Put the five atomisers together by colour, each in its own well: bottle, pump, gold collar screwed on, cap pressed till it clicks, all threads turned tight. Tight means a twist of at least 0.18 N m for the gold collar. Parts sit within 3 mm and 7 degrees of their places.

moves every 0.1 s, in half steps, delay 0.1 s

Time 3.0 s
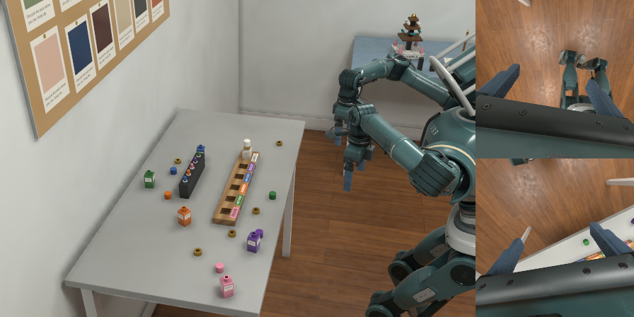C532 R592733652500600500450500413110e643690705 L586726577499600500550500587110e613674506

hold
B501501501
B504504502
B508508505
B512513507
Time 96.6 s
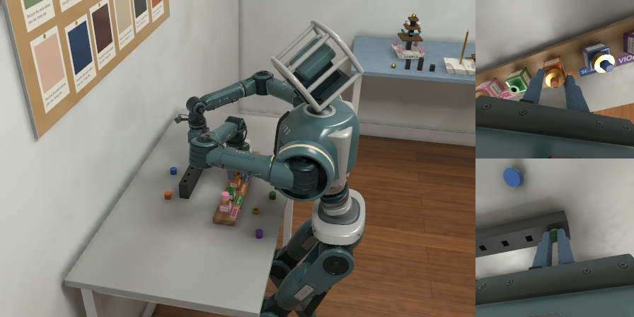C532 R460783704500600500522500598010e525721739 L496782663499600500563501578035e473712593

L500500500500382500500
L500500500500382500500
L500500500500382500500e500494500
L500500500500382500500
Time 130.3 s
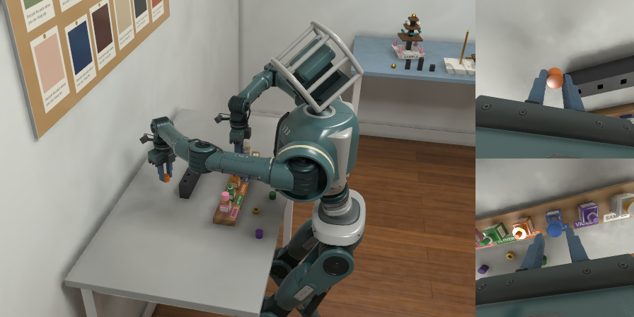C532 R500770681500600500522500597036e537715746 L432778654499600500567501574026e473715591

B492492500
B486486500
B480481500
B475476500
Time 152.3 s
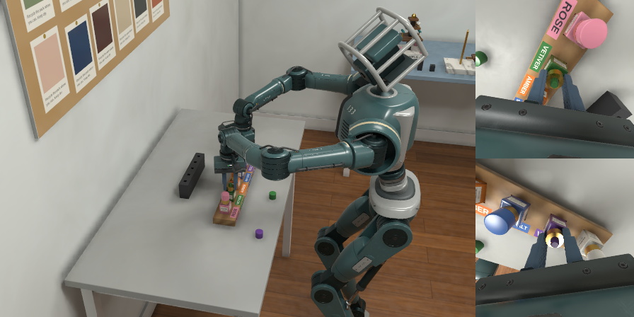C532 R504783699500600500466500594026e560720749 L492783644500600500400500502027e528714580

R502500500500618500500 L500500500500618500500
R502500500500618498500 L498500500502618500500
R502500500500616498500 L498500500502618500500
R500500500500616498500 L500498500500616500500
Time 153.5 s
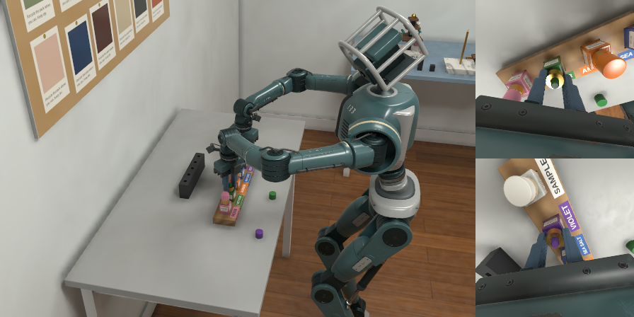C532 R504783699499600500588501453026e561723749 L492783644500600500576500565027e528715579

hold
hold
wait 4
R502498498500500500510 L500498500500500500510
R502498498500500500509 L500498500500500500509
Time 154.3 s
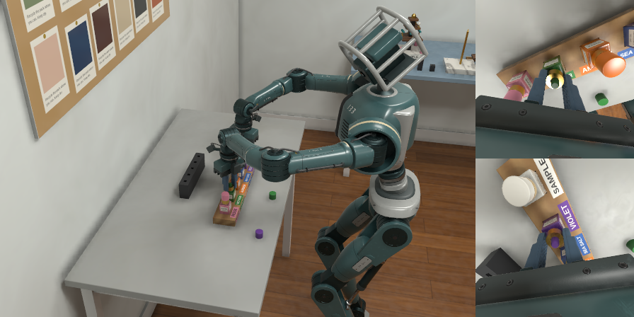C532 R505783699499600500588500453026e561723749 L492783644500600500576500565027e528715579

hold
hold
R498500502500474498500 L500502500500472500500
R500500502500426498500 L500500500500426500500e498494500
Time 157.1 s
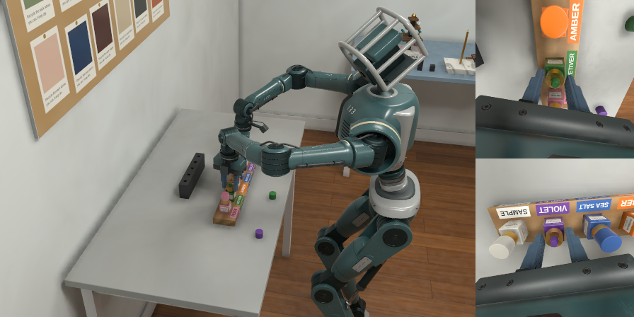C532 R505783699500600500504500400035e560719749 L492783644500600500594500467036e528711580

R500500500500412500465 L500500500500410498465
R500500500500458500500 L500500500500458500500
R500500500500488500500 L500500500500490500500
hold
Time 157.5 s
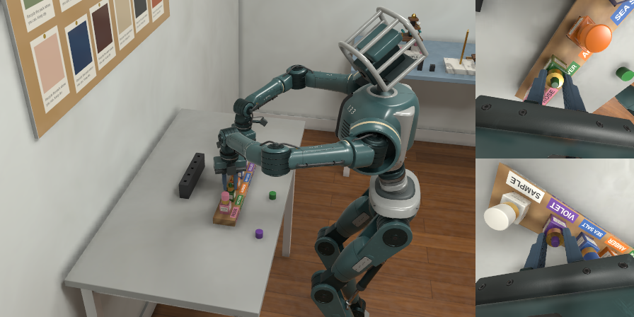C532 R505782699500600500553500415027e560719749 L492783644500600500598500518027e528711580

L500500500500500500500
hold
R500500500500526500500 L500500500500526500500
R500500500500574500500 L500500500500574500500
R500502500500606500500 L500500500500606500500
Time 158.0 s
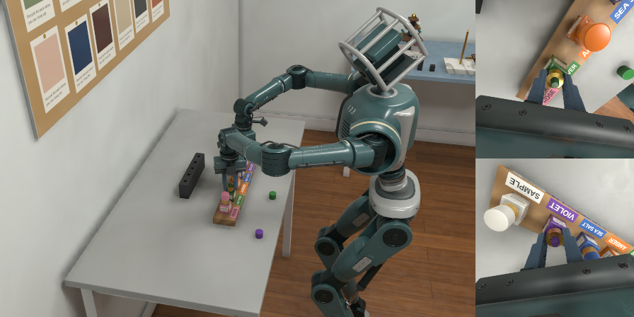C532 R505782699500600500546500411027e560719749 L492783644500600500599500510027e528711580

R500502500500616500500 L500500500500616500500
R500500500500616500500 L500500500500616500500
R502500500500618498500 L500500500500618500500
R502500500500618498500 L500500500500616500500e500498500
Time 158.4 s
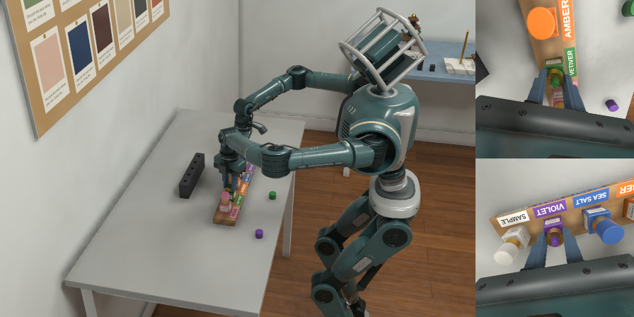C532 R505783699499600500465500406027e560720749 L492783644500600500574500433027e528712580

R502500500502616500500 L500500500500616500500
R500500500502616500500 L500500500500618500500
R500500500500616498500 L500500500500616500500
R502500502500618498500 L500500500500616500500
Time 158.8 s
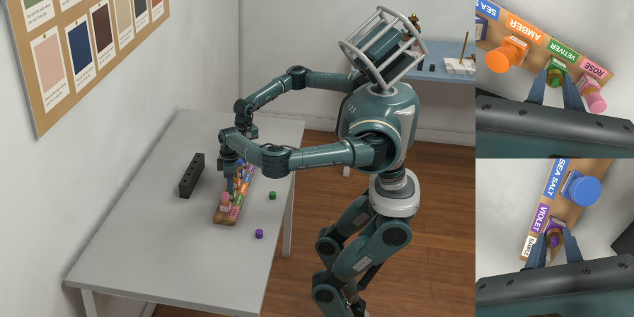C532 R504783699499600500405500468027e560720749 L492783644500600500495500400027e528713580

R502500500502618500500 L500500500500618500500
R502500500502616498500 L500500500500616500500
R502500500500616498500e498502498 L500500500502616500500e500496500
R504500499500616498500 L500500500502618500500
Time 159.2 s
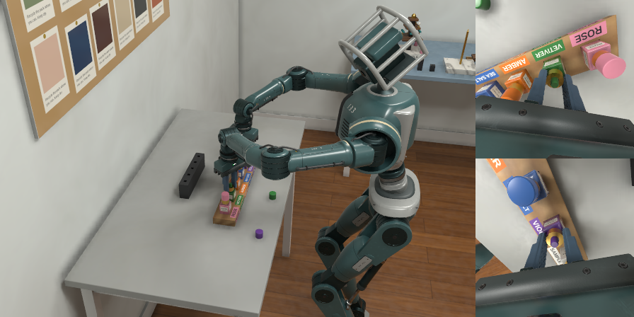C532 R504783699500600500415499553027e560720749 L492783644500600500420500440027e528714580

R504500499500616498500 L500500500500616500500
R502500498500618500500 L500500500500618500500
R502500498500618500500 L500500500500618500500
R502500498500616500500 L500500500502616500500
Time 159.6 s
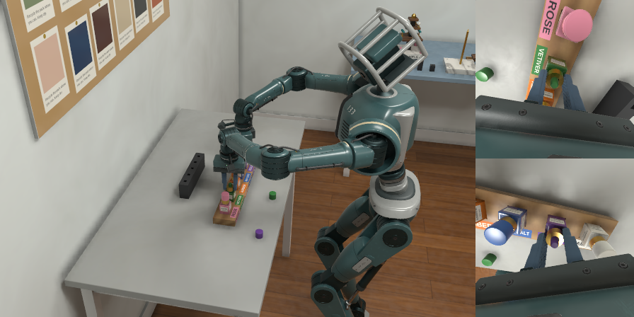C532 R505783699500600500488500599027e560721749 L492783644500600500403500525027e528714580

R500500500500616498500 L500500500502616500500
R500500500500616498500 L500500500500616500500e500498498
R502500500500618500500 L500500500500618500500
R502500500500616500500 L500500500500616500500
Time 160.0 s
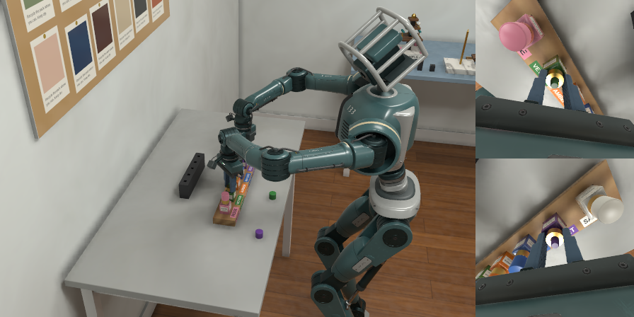C532 R504783699500600500569500572027e560722749 L492783644500600500458500591027e528714579

R502500500500616500500 L500500500502616500500
R502500500500616498500 L500500500502616500500
R502500500500618498500 L500500500500618500500e498496500
R502500500500590498500 L500500500500590500500
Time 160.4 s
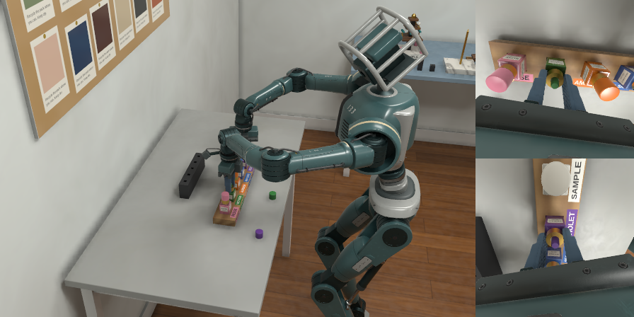C532 R505783699499600500600501492027e561723749 L492783644500600500543500590027e528715579

R502500500500544498500 L500500500500544500500
hold
hold
R502500500500498498510 L500500500500500500510
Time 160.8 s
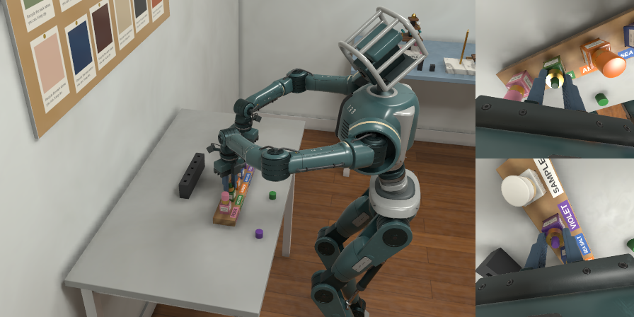C532 R504783699499600500588501452027e561723749 L492783644500600500576500565027e528714579

R502500500500498498508 L500500500500500500508
hold
hold
R500500500500492500500 L500500500500492500500
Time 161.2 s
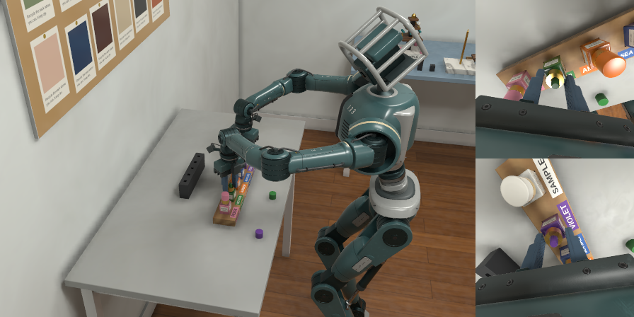C532 R505783699500600500588500453035e561723749 L492783644500600500576500565035e528714579

R500500500500452500500 L500500500500450500500
R500500500500408500500 L500500500500406500500
R500500500500386500500 L500500500500386500500
R500500500500384500500 L500500500500384500500
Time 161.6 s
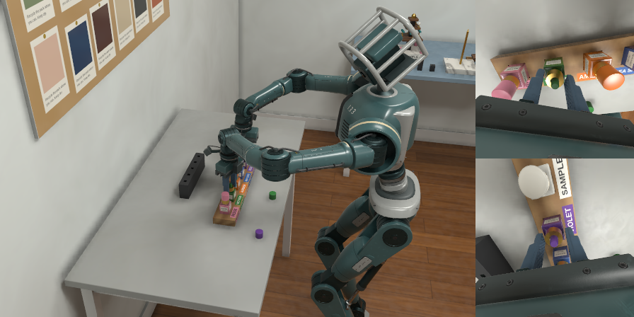C532 R505783699500600500599500487035e561723749 L492783644500600500548500588035e528715579

R500500500500384500500 L500500500500384500500e498494502
R498500500500382500500 L500500500500382500500
R498500500500382500500 L500500500498382500500
R500500500498382500500 L500500500500382500500
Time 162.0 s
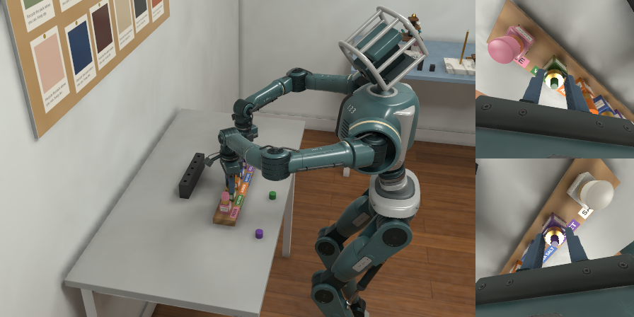C532 R505783699500600500573500568035e560722749 L492783644500600500463500593035e528714579

R500498500498382500500 L500500500500384500500
R500498500500382500500 L500500500500382500500
R500500500500384500500e497498496 L500500500500384500500e500492502
R500502500500390500500 L500500500500382500500
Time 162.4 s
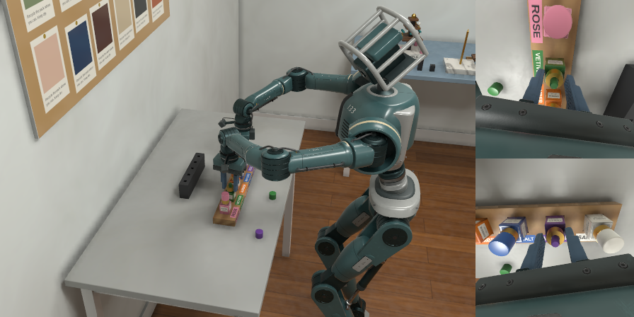C532 R505783699500600500492500600035e560721749 L492783644500600500404500529035e528714579

R500502500498432500500 L500498500500382500500
R500500500498476500500 L500500500500384500500
L500500500498382500500
L500500500498382500500
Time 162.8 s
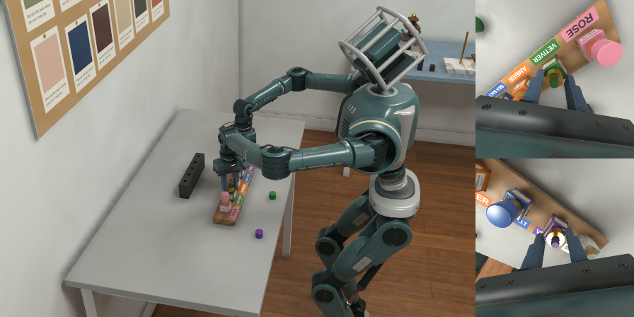C532 R505783699500600500443500582035e560721749 L492783644500600500417500444035e528713579

Re500502500 L500500500500384500500e500492502
L500500500500384500500
L500498500500382500500
L500500500500382500500
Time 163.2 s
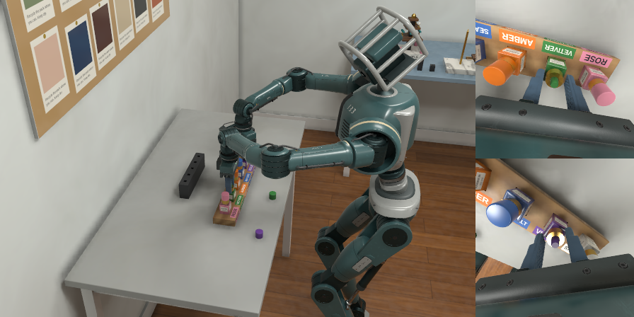C532 R505783699500600500443500582035e560722749 L492783644500600500491500400035e528712580

L500500500500382500500
L500500500498382500500
L500500500498382500500
R500500500500500500465 L500500500500390500465e499492504
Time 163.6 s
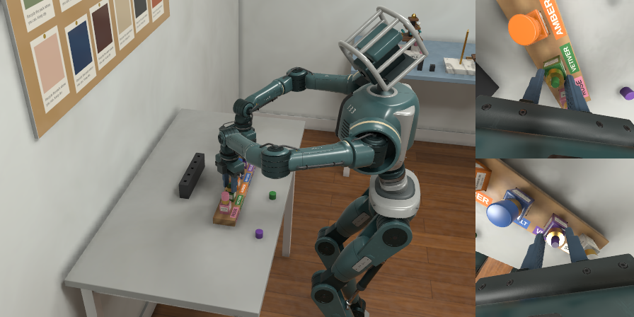C532 R505783699500600500443500582035e560722749 L492783644500600500572500431035e528712580

Re498494498 L500500500500432500500
L500500500500476500500
hold
R502500500500504500500 L500500500500508500500
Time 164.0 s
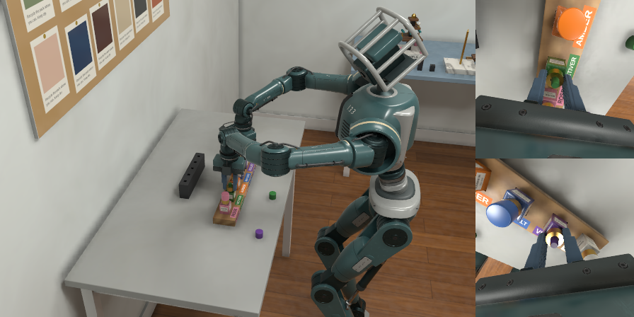C532 R505783699500600500443500582026e560721749 L492783644500600500597500477027e528711580

R500500500500526500500 L500500500500550500500
R500500500502548500500 L500500500500592500500
R500500500502556500500 L500500500500610500500
R502500500500558500500 L500500500500614500500
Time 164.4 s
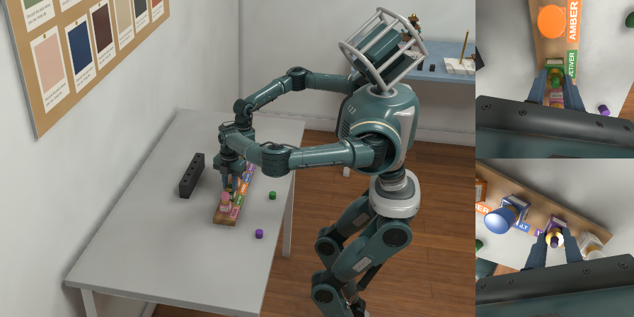C532 R505783699500600500459500591026e560721749 L492783644500600500583500444027e528712580

R502500500500558500500 L500500500500614500500
R502500500500558498500 L502500500500614500500
R502500500500558498500 L502500500500614500500
R502500500500558500500 L500500500500614498500
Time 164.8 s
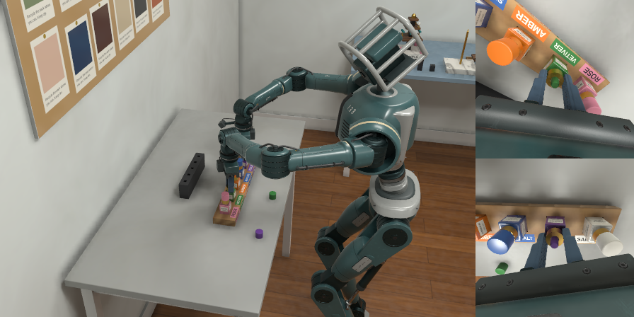C532 R505783699500600500502500600026e560721749 L492783644500600500511500401027e528713580

R502500500500556500500 L500500500500612498500e500496502
R500500500500558498500 L500500500500614500500
R500500500500558498500 L502500500500616500500
R502500500502558500500 L500500498500614500500
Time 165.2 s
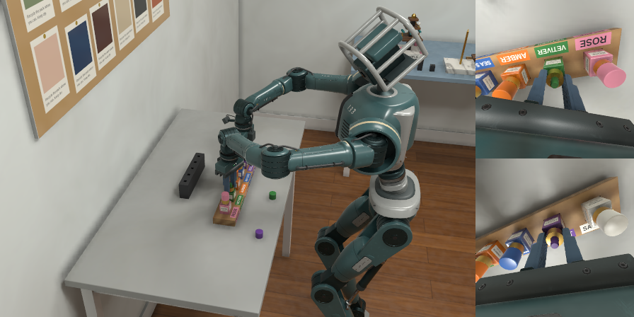C532 R505783699500600499545501589026e560722749 L492783644500600500432500427027e528713580

R502500500502558500500 L500500498500614500500
R502500500500558500500 L500500498500614500500
R500500500500558498500 L500500498500614500500
R500500500500558498500 L500500500500614500500e498498500
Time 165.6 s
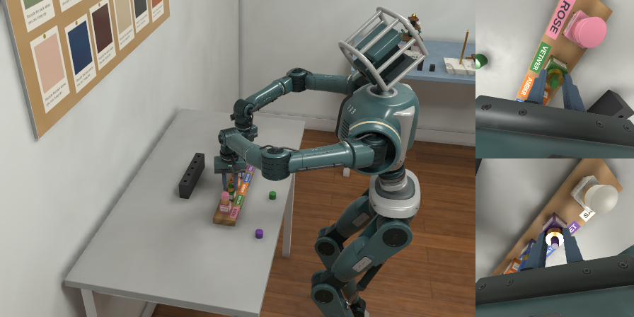C532 R505783699499600500579501561026e560722749 L492783644500600500400500505027e528714580

R502500500500558498500 L500500500500616500500
R502500500500558500500 L500500500500614500500
R500500502502560500500 L500498500500614500500
R500500502502560500500 L498498500500612500500
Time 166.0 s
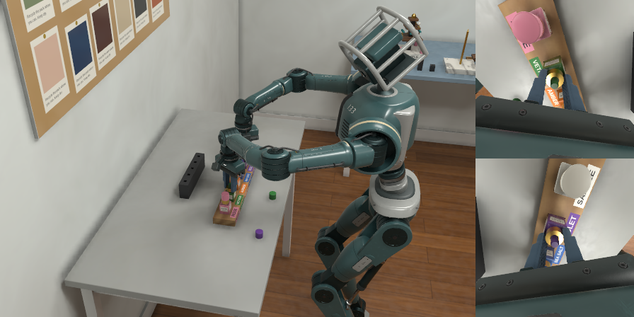C532 R505783699499600499597501523027e561723749 L492783644500600500439500579027e528714579

R500500502500556500500 L498500500500604500500
R502500502500550498500 L500500500500596500500e500496498
R502500502500544498500 L502500500500582500500
R502500500500538500500 L502500500500574500500
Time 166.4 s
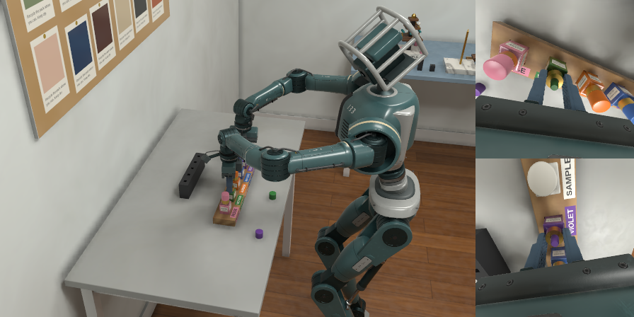C532 R504783699499600500598500483027e560723749 L492783644500600500512500599027e528714580

R502500500500530500500 L502500500500562500500
R502500500500524498500e498492498 L500500500500550500500
R502500500500516498500 L500500500500528500500
L500500500500510500500
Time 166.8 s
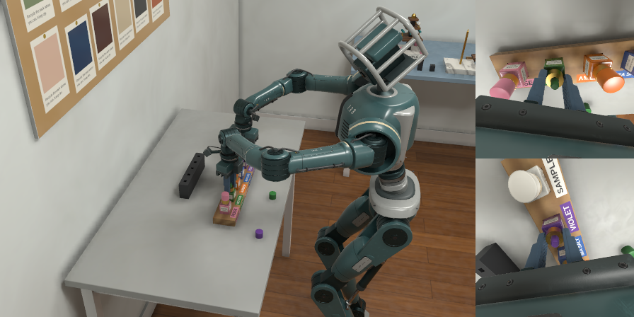C532 R504783699499600500592500460026e560723749 L492783644500600500556500583027e528715579

hold
hold
R500500500500500500500
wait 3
R500500500500500500510 L500498500500500500510
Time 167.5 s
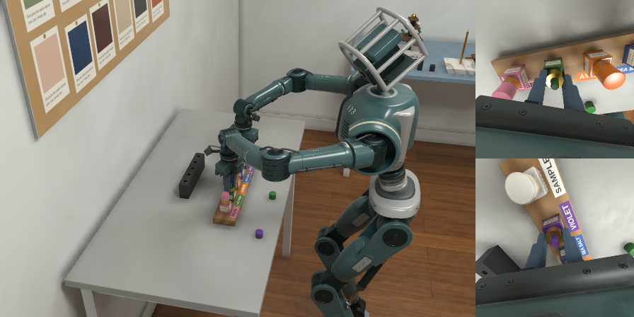C532 R504783699499600500591500458026e560723749 L492783644500600500559500580026e528715579

R500500500500500500509 L500498500500500500509
hold
hold
L500500500500498500500
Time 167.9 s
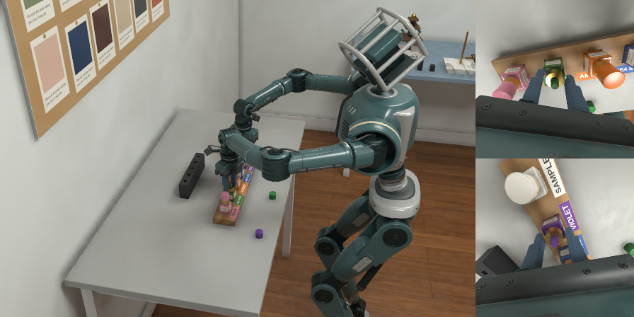C532 R504783699499600500591500458035e560723749 L492783644500600500559500580035e528715579

L500500500500460500500
L500500500500414500500
L500502500500390500500
L500502500500386500465
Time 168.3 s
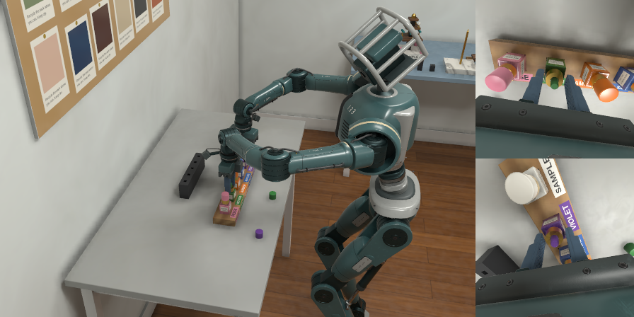C532 R504783699499600500591500458035e560723749 L492783644500600500521500598035e528715579

L500500500500422500500
L500500498500468500500
hold
L500500500500502500500
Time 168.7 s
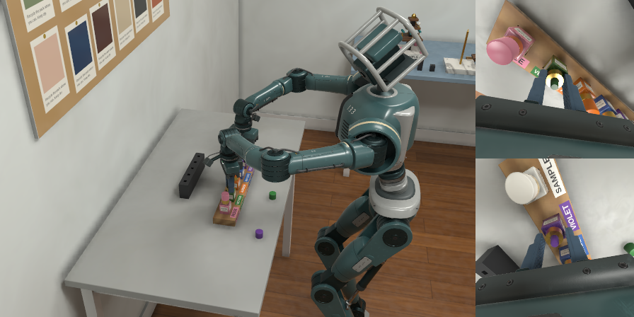C532 R504783699499600500591500458035e560723749 L492783644500600500475500597027e528715579

L500498500500524500500
L500498500500550500500
L500500500500556500500
L500500500500550500500
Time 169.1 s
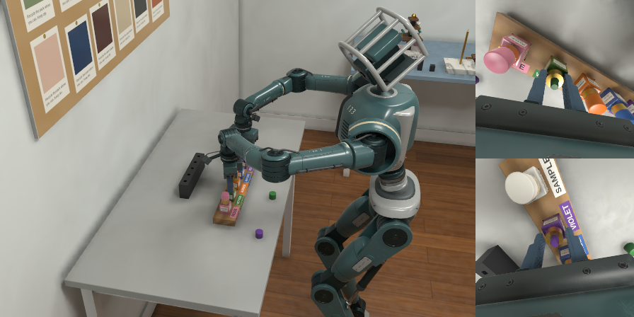C532 R504783699499600500591500458035e560723749 L492783644500600500498500600027e528715579

L500500500500540500500
L500500500500532500500
L502500500500522500500
hold
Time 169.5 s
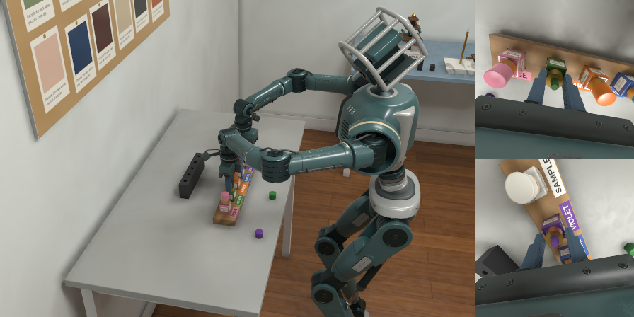C532 R504783699499600500591500458035e560723749 L492783644500600500524500597027e528716579

hold
L500500500
hold
hold
R500500502
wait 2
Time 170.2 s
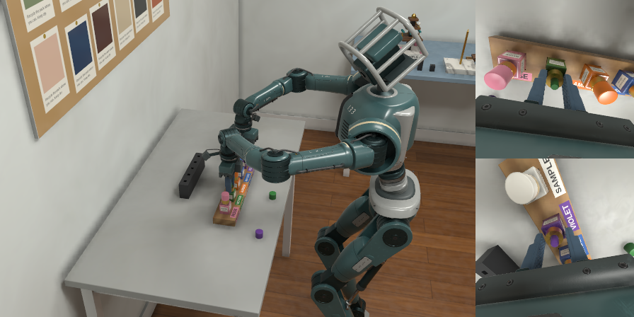C532 R504783699499600500591500458035e560723749 L492783644500600500526500596027e528716579

hold
L500500500500526500500e498492502
L500500500500548500500
L500500500500536500500
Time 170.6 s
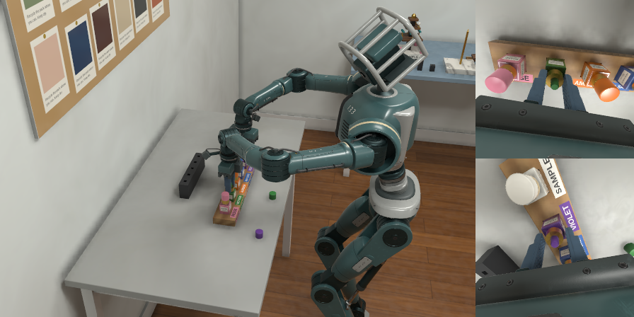C532 R504783699499600500591500458035e561723749 L492783644500600500538500593028e528715579

L500500500500514500500
hold
hold
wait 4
L500502500500526500500
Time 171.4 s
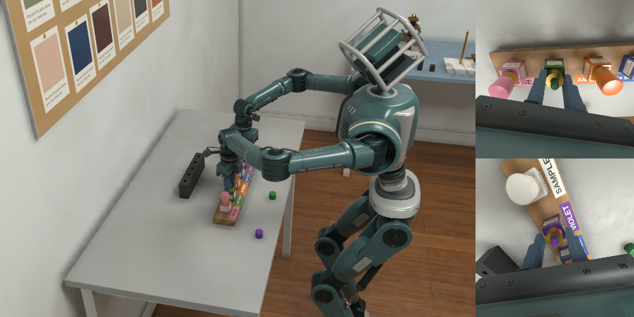C532 R504783699499600500591500458035e561723749 L492783644500600500548500588027e528715579

L500502500500546500500
L502502500500534500500
L500500500500512500500
hold
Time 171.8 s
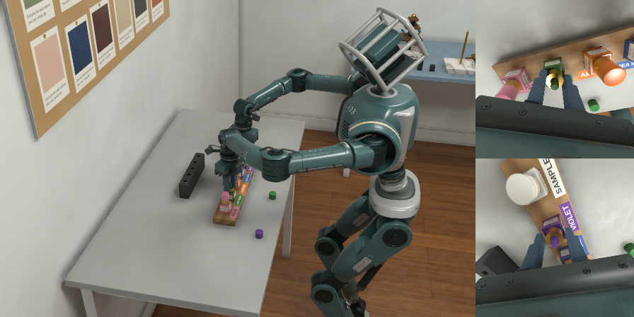C532 R504783699499600500591500458035e561723749 L492783644500600500565500576026e528715579

hold
L500500500500502500510
L500500500500502500509
hold
hold
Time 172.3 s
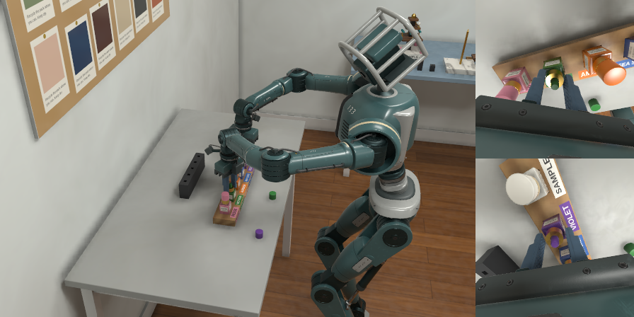C532 R504783699499600500591500458035e561723749 L492783644500600500566500575035e528715579

L500496500500500500505
L500478500
L501456496
L511432482500498500500
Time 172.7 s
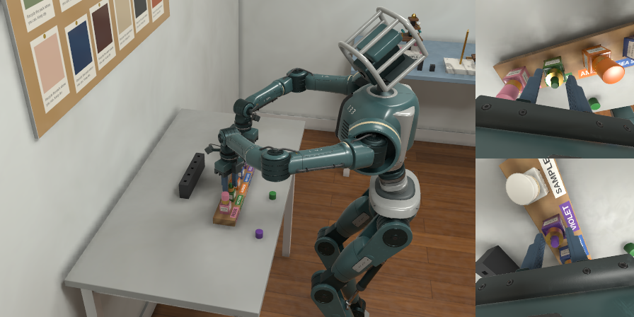C532 R504783699499600500591500458035e561723749 L492782644500600500566500575040e528714579

L522426463500496500500
L538460434500494500500
L554506410500490498500
L558532399500490498500
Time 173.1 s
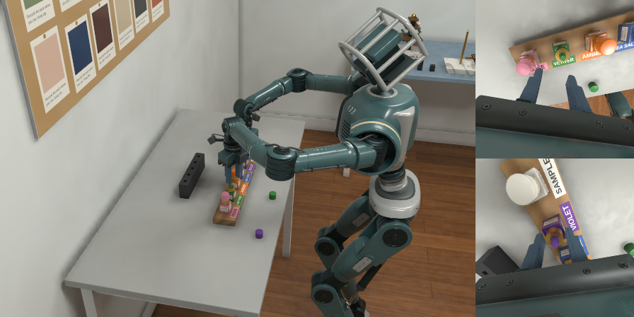C532 R504783699499600500591500458035e561723749 L497769636499600500564500577040e532709569

L560538399500490498500
L559540401500490500500e571510411
L557544406500490500500
L548556420500492498500
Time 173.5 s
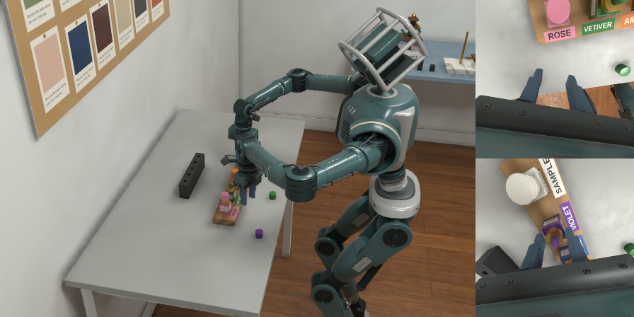C532 R504783699499600500591500458035e561723749 L509777613499600500558500582040e545712548

L539568436500492498500
L522556465
L508538486
L502518498
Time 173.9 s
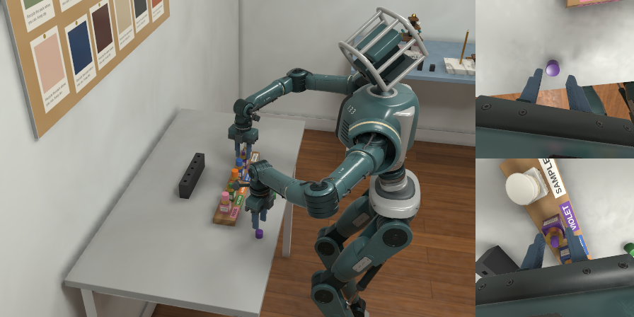C532 R504783699499600500591500458035e561723749 L517789599500600500553500585040e556716538

hold
L500500500
hold
L498504500
L498524498
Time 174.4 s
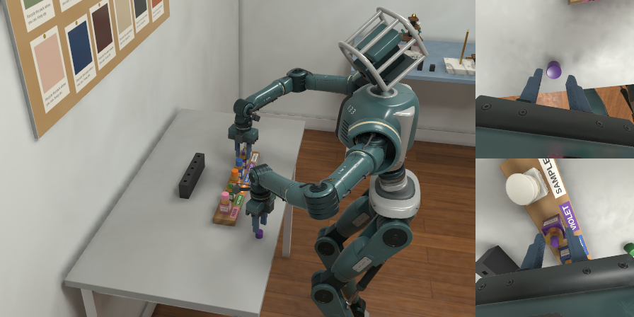C532 R504783699499600500591500458035e561723749 L517792599500600500554500584040e556717538

L496542499
L496534499
L498516500500500500460
hold
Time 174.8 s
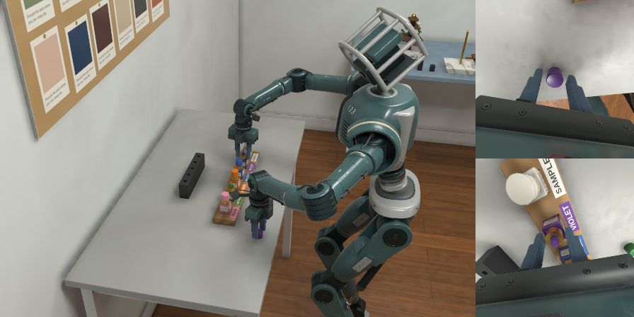C532 R504783699499600500591500458035e561723749 L517798599500600500554500584040e555719539

hold
hold
hold
hold
